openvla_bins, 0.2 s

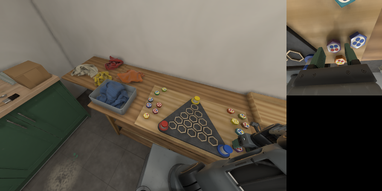R 543 281 525, 0 65 76, 95 25 -21, 56. Base. Camera 635, 0 -65 -76

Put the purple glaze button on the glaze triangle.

128 133 132 128 128 128 151 128 128 128
